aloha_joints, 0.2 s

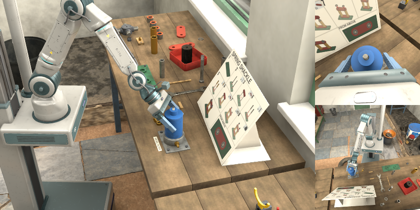R joints -1 23 -18 123 -31 -11 34, 605 -149 104, 67 -19 -72, -27 -96 1, 95. Torso joints 492. Base. Camera 625 -1486 1129, -6 81 -58, 100 5 -2
[-0.009, 0.403, -0.319, 2.145, -0.535, -0.189, 0.598, 0.86, 0.492, 0.000, 0.000, 0.000]

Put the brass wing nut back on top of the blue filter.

[0.117, 0.311, -0.168, 2.168, -0.626, -0.074, 0.642, 0.83, 0.492, 0.000, 0.000, 0.000]
